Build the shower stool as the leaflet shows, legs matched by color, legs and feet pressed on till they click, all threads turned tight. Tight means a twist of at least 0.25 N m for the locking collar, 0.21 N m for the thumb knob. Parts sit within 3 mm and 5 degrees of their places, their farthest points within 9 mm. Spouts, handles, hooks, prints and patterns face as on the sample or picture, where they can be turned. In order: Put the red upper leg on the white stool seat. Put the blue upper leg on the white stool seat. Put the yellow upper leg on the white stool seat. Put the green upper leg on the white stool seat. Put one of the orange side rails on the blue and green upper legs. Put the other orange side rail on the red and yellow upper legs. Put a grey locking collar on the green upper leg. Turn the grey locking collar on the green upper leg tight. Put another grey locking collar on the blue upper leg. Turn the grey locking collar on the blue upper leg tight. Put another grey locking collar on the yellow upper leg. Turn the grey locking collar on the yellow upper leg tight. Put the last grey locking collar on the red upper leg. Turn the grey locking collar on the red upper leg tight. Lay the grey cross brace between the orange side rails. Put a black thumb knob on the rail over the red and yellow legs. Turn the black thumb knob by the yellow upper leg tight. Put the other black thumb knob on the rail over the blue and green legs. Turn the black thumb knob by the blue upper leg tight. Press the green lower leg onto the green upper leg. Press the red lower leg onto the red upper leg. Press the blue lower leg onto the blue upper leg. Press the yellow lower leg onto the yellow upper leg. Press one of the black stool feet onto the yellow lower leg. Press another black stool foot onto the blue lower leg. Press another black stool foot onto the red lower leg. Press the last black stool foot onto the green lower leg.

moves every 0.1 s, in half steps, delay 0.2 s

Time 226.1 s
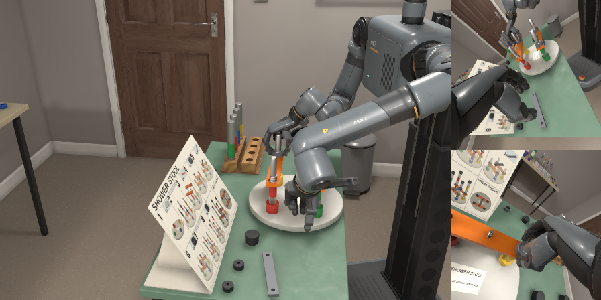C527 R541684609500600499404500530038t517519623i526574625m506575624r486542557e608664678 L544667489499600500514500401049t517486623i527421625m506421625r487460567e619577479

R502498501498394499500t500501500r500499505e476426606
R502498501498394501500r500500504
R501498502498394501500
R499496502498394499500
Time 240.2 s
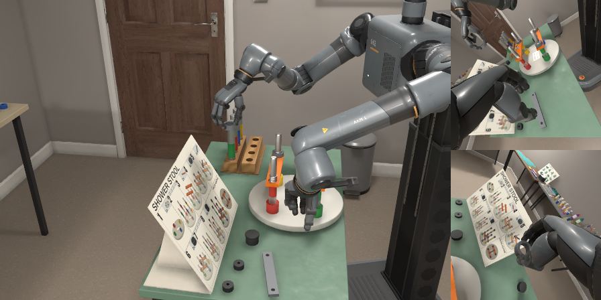C527 R502648588499600500412499453030t516523623i526570625m506569624r486543556e566641668 L544667489499600500514500401049t517486623i527421625m506421625r487460567e618577479

R590512446500482500500t503524493e514514490
R587516449501482498500
R577524452499486498500
R562532460498490499500
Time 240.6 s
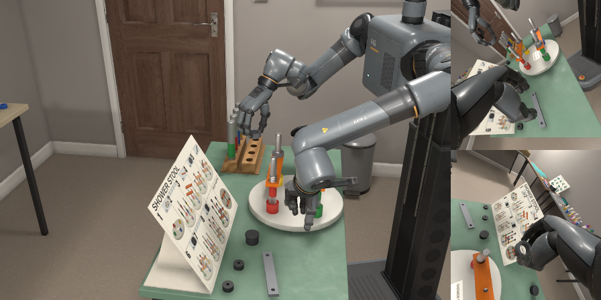C527 R522650576499600500419499442030t516523623i526570624m506569624r486543556e570645666 L544667489499600500514500401049t517486623i527421625m506421625r487460567e618576479

R539536476500494500500i499487497
R517536491
R504524499
R499508502
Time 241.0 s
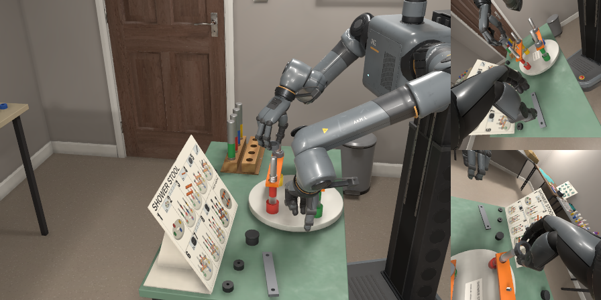C527 R533657569499600500423499437030t516523623i526570625m506569624r486543556e573649664 L544667489499600500514500401049t517486623i527421625m506421625r487460567e618576479

hold
hold
R501508496501500498500
R502516492
R502530494
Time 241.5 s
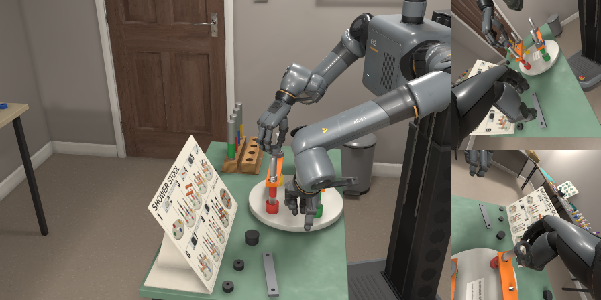C527 R534659569500600500423500437030t516523623i526570625m506569624r486543556e574650664 L544667489499600500514500401049t517486623i527421625m506421625r487460567e618576479

R501540498
R499546502
R499548502
R502548501
